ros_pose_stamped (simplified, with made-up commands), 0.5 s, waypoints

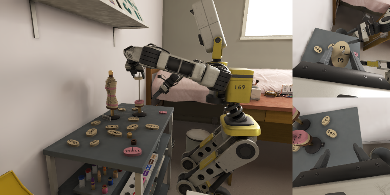R 438 -240 93, 70 12 -71, 17 -99 0, 74. L 500 -65 263, 0 -71 -71, -100 0 0, 54. Base. Camera 128 1033 391, 27 -93 -23, -96 -28 0
right_pose: {position: {x: 0.4382, y: -0.2402, z: 0.0928}, orientation: {x: -0.921, y: -0.079, z: -0.381, w: 0.034}}
right_gripper: {position: 0.0737}
left_pose: {position: {x: 0.4996, y: -0.0654, z: 0.2628}, orientation: {x: 0.652, y: -0.654, z: 0.271, w: 0.272}}
left_gripper: {position: 0.0539}
base: {forward: 0.0000, left: 0.0000, turn_left: 0.000}

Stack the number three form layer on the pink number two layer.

right_pose: {position: {x: 0.4383, y: -0.2402, z: 0.0928}, orientation: {x: -0.921, y: -0.079, z: -0.381, w: 0.034}}
left_pose: {position: {x: 0.4995, y: -0.0651, z: 0.1533}, orientation: {x: 0.652, y: -0.654, z: 0.271, w: 0.272}}
left_gripper: {position: 0.0520}
